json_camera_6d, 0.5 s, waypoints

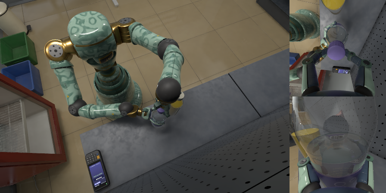R 84 91 654, 98 20 -6, -21 91 -37, 46, tips 0 -30 95, 0 27 97. L 64 49 555, 0 39 92, 49 80 -34, 24, tips 0 15 94, 0 -20 94. Camera 750, 0 -38 -92
{"right": {"position": [0.084, 0.091, 0.654], "rotation": [0.017, -0.375, -0.927, -0.205, 0.906, -0.370], "gripper": 0.046, "thumb": [0.000, -0.030, 0.095], "index": [0.000, 0.027, 0.097]}, "left": {"position": [0.064, 0.049, 0.555], "rotation": [0.872, -0.450, 0.190, 0.489, 0.805, -0.337], "gripper": 0.024, "thumb": [0.000, 0.015, 0.094], "index": [0.000, -0.020, 0.094]}}

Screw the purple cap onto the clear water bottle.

{"right": {"position": [0.084, 0.090, 0.654], "rotation": [0.019, -0.375, -0.927, -0.193, 0.908, -0.371], "gripper": 0.030, "thumb": [0.000, 0.008, 0.082], "index": [0.000, -0.023, 0.069]}, "left": {"position": [0.062, 0.050, 0.557], "rotation": [0.890, -0.421, 0.173, 0.455, 0.823, -0.339], "gripper": 0.031, "thumb": [0.000, 0.020, 0.094], "index": [0.000, -0.024, 0.094]}}
